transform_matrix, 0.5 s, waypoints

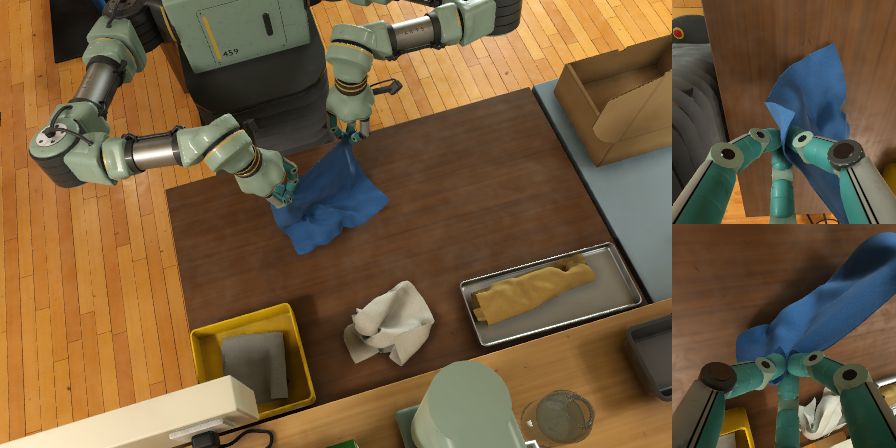R 456 -9 987, -6 30 -95, 59 78 21, 2, tips 0 -6 145, 7 7 146, -6 8 146. L 365 150 975, 5 -9 -100, 86 51 0, 0, tips 0 9 148, 6 -6 149, -5 -4 148. Base. Camera 1003 17 1953, -42 5 -91, 27 96 -7
right matrix: -0.808 0.586 -0.059 0.456 0.546 0.783 0.299 -0.009 0.222 0.209 -0.952 0.987; gripper: 0.002; thumb: 0.000 -0.006 0.145; index: 0.007 0.007 0.146; middle: -0.006 0.008 0.146
left matrix: -0.504 0.862 0.052 0.365 0.858 0.507 -0.085 0.150 -0.100 0.001 -0.995 0.975; gripper: 0.000; thumb: 0.000 0.009 0.148; index: 0.006 -0.006 0.149; middle: -0.005 -0.004 0.148
base: 0.000 0.000 0.000

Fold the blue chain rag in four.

right matrix: -0.662 0.747 -0.060 0.431 0.701 0.646 0.303 -0.024 0.265 0.158 -0.951 0.954; gripper: 0.000; thumb: 0.000 0.004 0.139; index: 0.002 0.001 0.143; middle: -0.003 0.002 0.143
left matrix: -0.504 0.862 0.051 0.340 0.858 0.506 -0.086 0.136 -0.100 0.000 -0.995 0.942; gripper: 0.036; thumb: 0.000 -0.019 0.131; index: -0.025 0.015 0.121; middle: 0.026 0.015 0.122
